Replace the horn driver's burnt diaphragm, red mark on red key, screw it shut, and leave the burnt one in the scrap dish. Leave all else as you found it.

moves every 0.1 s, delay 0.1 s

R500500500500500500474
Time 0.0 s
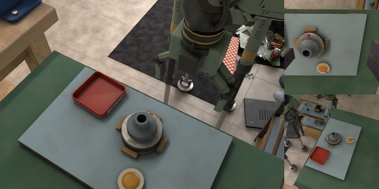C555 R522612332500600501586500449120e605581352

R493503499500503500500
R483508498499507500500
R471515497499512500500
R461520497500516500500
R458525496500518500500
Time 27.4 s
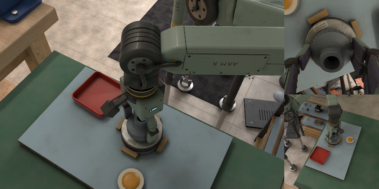C555 R498643330500600501438499579069e588587337

R500500500499446500500e500498501
R500500500500446500500e499500500
R500500500500446500500e499499500
R500499500500446500500e500501499
R500499500500445500500e500499500
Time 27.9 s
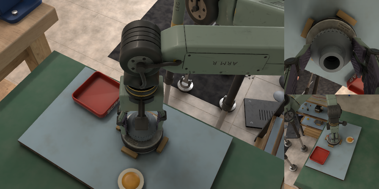C555 R498643330500600500400500490069e588587337

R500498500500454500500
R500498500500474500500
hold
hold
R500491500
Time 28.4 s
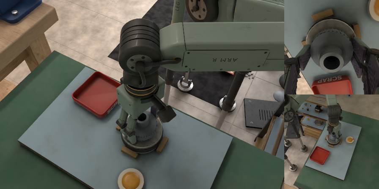C555 R498643330500600500425500433069e588584338

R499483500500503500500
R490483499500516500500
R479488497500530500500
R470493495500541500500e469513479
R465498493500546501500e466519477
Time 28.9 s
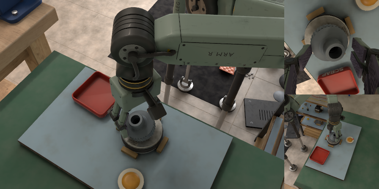C555 R494636330501600500412501452073e584584336

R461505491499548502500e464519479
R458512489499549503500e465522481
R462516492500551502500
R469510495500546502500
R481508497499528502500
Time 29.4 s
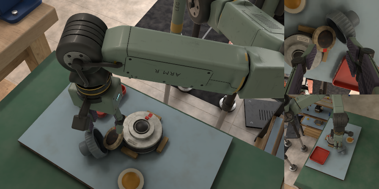C555 R476637326502600501407501536054e564592325

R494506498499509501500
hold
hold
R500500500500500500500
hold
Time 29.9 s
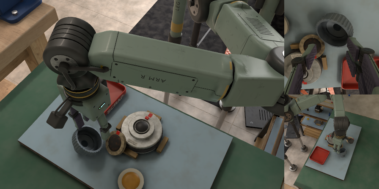C555 R471638326500600500419500558054e560595324

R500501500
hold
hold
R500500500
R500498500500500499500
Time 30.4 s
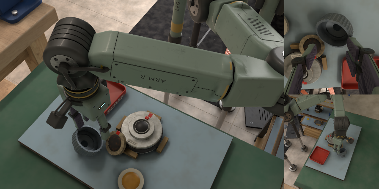C555 R471638326500600500419500558054e560595324

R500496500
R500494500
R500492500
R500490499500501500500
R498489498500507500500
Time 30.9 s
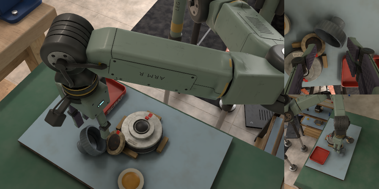C555 R471636326500600500419500558054e559594324

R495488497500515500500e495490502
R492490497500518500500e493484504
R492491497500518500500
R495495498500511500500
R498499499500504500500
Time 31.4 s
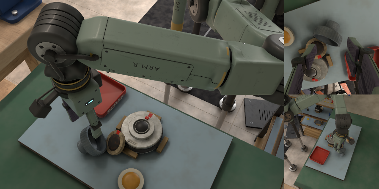C555 R469630324500600500435500576054e557589325

hold
R500500500
R500500499500500499536
R498501498502503494500
R496502498504507488500
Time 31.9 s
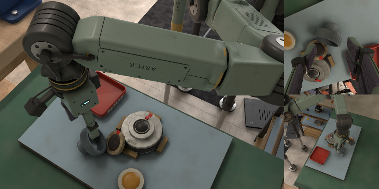C555 R468630324502600501439501579055e556589325

R495504498505509485500
R496505497505509485500e467492503
R496506497506509485500e467489505
R496507497506509486500e467493505
R495509497507509486500e466495506
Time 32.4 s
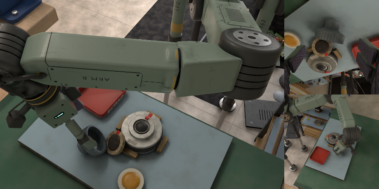C555 R466632322529595508453506588090e539586326

R495511496507508486500e465488511
R495511497507508485500e462482516
R496511497508508486500e460481520
R496512497508508486500e457483523
R497513497508507487500e457488524
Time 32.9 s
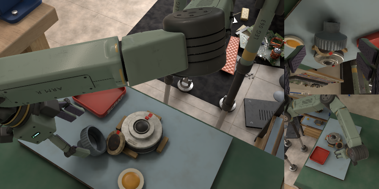C555 R463638321554583516468503595090e520579332

R502514499505504492500e478494514
R509515501e501498501
R513514502e512500494
R511513503e513503493
R508511503e510503494
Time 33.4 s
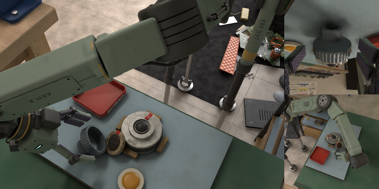C555 R466645321562576517473500596090e511577337

R506508502e507501496
R504504501e504500498
R502503500
hold
hold
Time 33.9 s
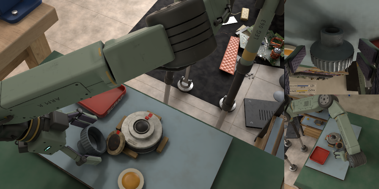C555 R469648321562576517473500596090e514578335

hold
R500500500500500500477
hold
hold
hold
hold
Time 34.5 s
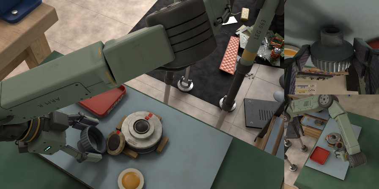C555 R469648321562576517473500596070e514578335

hold
hold
R499498500500500500497
R497496500500500501500
R495493499499500502500
R494492499498500506500
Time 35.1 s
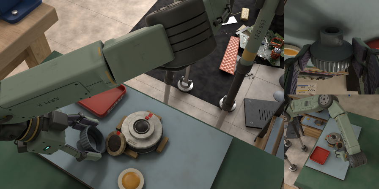C555 R468648321562577517473500596070e514577336

R492491500497501512500e520492497
R491491501496501517500e530494493
R490492501495500519500e533496492
R489493503495499518500e532498493
R488494505495500518500e530502492
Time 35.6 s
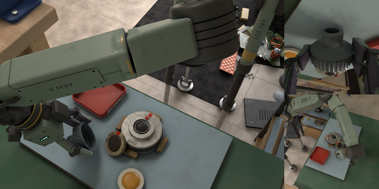C555 R464643322543589511474500597070e525574334

R487495506495500518500e530506491
R487496507496500518500e530509491
R487497507496500518500e528512491
R487499507495500518500e528516491
R487500507495500519500e528521490
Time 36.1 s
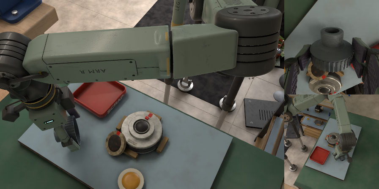C555 R457641325512599503474500597070e540577329

R488501507496500518500e527525490
R488501507496500518500e526523492
R489502507496500518500e525518495
R490503506495500518500
R491505506495500518500
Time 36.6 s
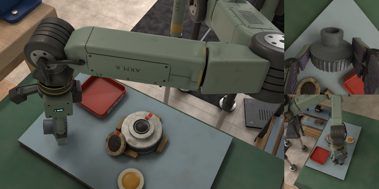C555 R451642328479598494473500596070e553588325

R491506506495500519500
R492506505496500518500
R494507504496501518500
R495508503495501518500
R496506503496500514500
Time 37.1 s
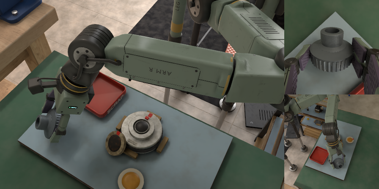C555 R446645331449585486473500596070e567597325

R498503502499500507500
R500501501500500502500
hold
hold
R500501499
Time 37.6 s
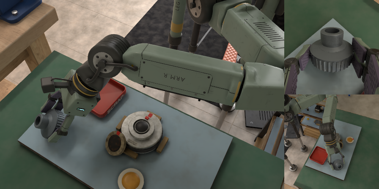C555 R445647332438577483473500596070e572602325

R500503500
R500505500
R501505501
R503504501500500499500
R505502501501500497500
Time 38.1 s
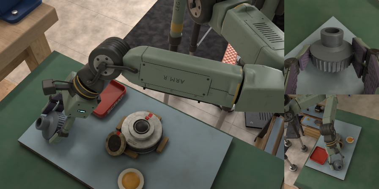C555 R445649332438577483473500596070e572603325

R505501501502500495500
R505502501502500491500
R506503501503500488500
R506503502504500485500
R505503502504500484500
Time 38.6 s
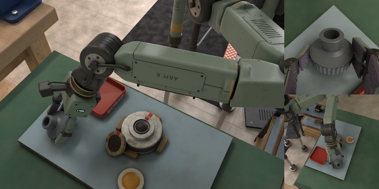C555 R448650333451586486473500596070e569599325

R504503501504500484500
R504504501504500484500
R504504501505500483500
R503504501505500484500
R502505501504500485500
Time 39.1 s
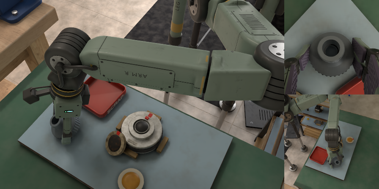C555 R451651333478597494474500596069e555591324

R502505501503500485500
R502503501503500486500
R501502500503500490500
hold
hold
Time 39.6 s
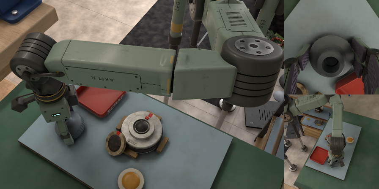C555 R451653334500600500474500596069e542589325

R500501500500500500513
hold
hold
hold
R500499500
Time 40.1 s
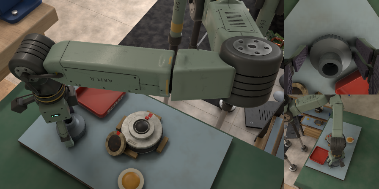C555 R451653334500600500474500596083e541589325

R500493500
R500486500
R500480500
R500477499500499499500
R503477497502498494500
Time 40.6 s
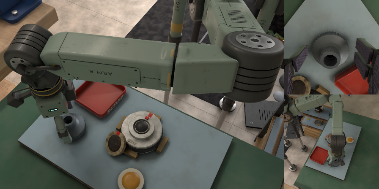C555 R451647334500600500474500596083e541587325

R507480495505497489500
R512484491507496486500
R516489487507495485500
R520495484506495485500
R523498482506495485500
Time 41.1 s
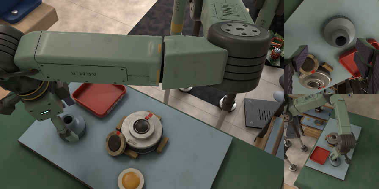C555 R457638329521597511467496594083e535583327

R524502481506496485500
R525505482505496484500
R524508485505496484500e490502501
R523510488505496484500e487492506
R520511492504497484500e482485510
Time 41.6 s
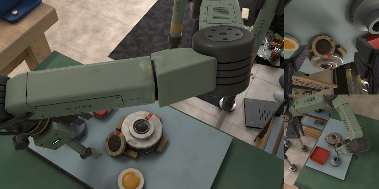C555 R470640320545586524458497591082e531585327

R516510496504497486500e479484512
R509506499502498491500e486490508
R503502499e495496503
Re499498501
hold
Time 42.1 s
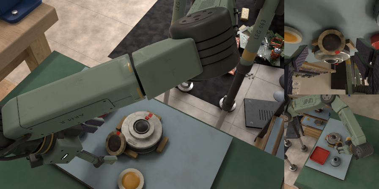C555 R476644318558576529455500589083e523580331

R500501501500500500487
R504504502
R507508503
R508509503
R506509503
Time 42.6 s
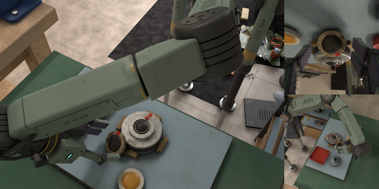C555 R478646319558576529455500589069e525579331

R505508503
R505506502
R504504501
R502503501
hold
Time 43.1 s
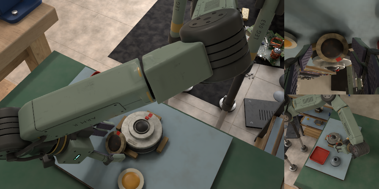C555 R480649320558576529455500589070e528580330

hold
hold
R500500500500500500480
hold
hold
hold
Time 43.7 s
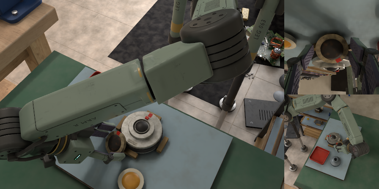C555 R480650320558576529455500589060e528580330

hold
hold
hold
hold
R500499500
R499497499
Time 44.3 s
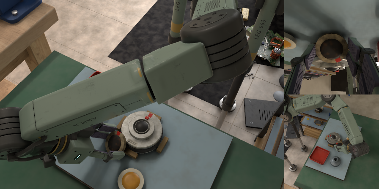C555 R480650321558576529455500589056e528580330

R497494499
R495491498
R495489499501503503500
R496488501503507508500
R496488505503511511500
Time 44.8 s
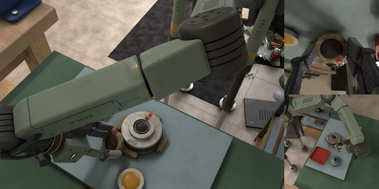C555 R478646320557577529456499590056e527579331

R496489508503512512500
R496492512504512512500
R496493515504512512500e521499498
R495494518503513512500e522507494
R495494520502513512500e521512492
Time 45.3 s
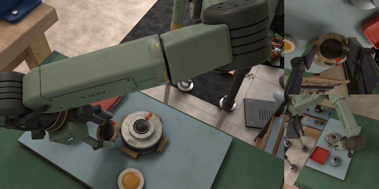C555 R476641325545586522478486597056e536575331

R495495522502513512500e519510494
R496497523502513511500e516505497
R496498524501514510500
R495499525500514510500e512504498
R495500525500514510500e511514494
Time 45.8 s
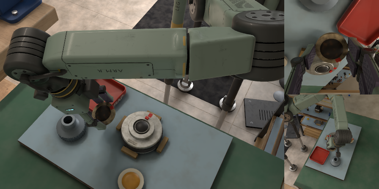C555 R474639337531594515506482598056e545578329

R495501525500514510500e510516493
R495502524500514510500e508512495
R495503524499515510500
R496504522499515510500
R496505520498514509500
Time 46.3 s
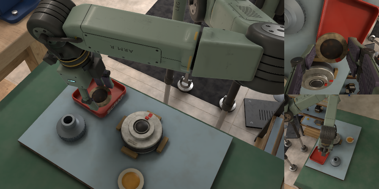C555 R471640350516599507535488593056e550583327

R496505518498514509500
R496506517497515509500
R497505511498512507500
R499502505
R500501501
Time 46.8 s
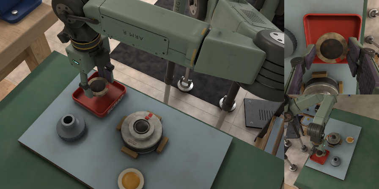C555 R469642359501600500558499581056e553587326

R500500500500500500500
hold
R500504500
R500511500
R500516500
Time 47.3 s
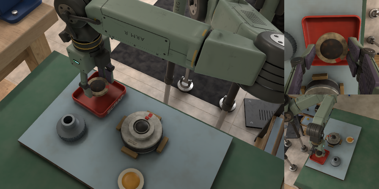C555 R469644359500600500559500580056e553587325

R500516500
R500513500
R500510500
R500507500
hold
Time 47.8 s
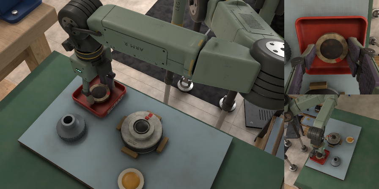C555 R469651359500600500559500580056e553590324

hold
R500500500
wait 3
R500500500500500500510
hold
hold
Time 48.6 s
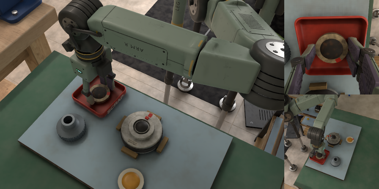C555 R469651359500600500559500580056e553591324

hold
R500498500
R500492500
R500484498500501500500
R502476494500502500500
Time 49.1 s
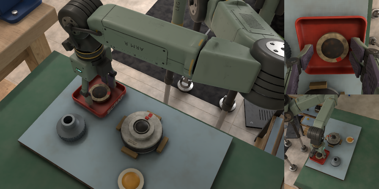C555 R469649359500600500559500580066e553590325

R506474484500506500500
R512480468500513500500
R517489456500518499500
R520495449500520499500
R520499449499521500500e526513502
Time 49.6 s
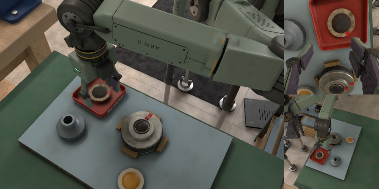C555 R474639347500600500573500569066e561591325

R520501448499521500500e525501506
R521501447499521499500e521500506
R520500447499521499500e517501505
R519501448500521500500e514497506
R520503448499521500500e511499504
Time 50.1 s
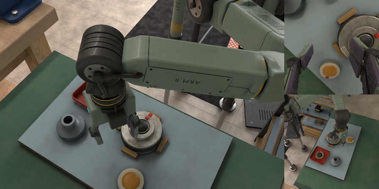C555 R485639319500600501593500537066e573594327

R518506455499519500500
R511513471499512499500
R505514486499506499500
R501509495
hold
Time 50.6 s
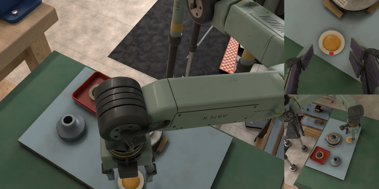C555 R492643300501600501599499510066e576597328

hold
hold
hold
R500509500
R500518500
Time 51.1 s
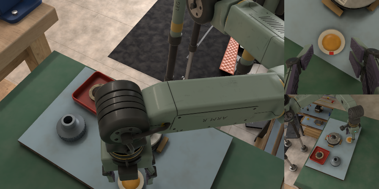C555 R492644300501600500599499510066e576597328

R500521500
R500516500
R500509500
R500503500
hold
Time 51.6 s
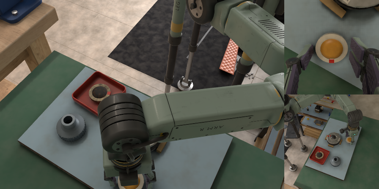C555 R492652300501600500599499510066e577601327

hold
R500500500500500501484
hold
R500500500500500500500
hold
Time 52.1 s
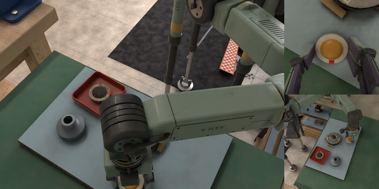C555 R492652300500600500599500510056e578602327

hold
hold
R500494500500499500500
R500484501500497500500
R501473506500486500500
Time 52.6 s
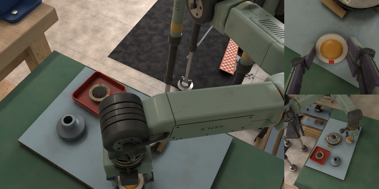C555 R492650300500600500599500511056e577601327

R503466513500470500500
R504471518500458500500
R504481520500451500500
R504491521501449500500
R504496522500446501500
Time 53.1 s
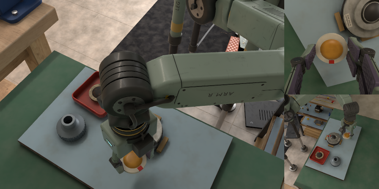C555 R494637308501600499571500570055e579590331

R504499522500447501500e509485511
R505500522500446500500e509492508
R505500522501446501500e508503503
R505500521501447501500e508501504
R505501521501447500500e507501503
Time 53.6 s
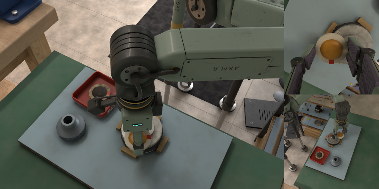C555 R496636320500600500481500598055e584584336

R504501522500447500500e506499504
R504503519500453500500e505505501
R503506515500464500500e504505500
R502506509501476500500
R501504504501489500500
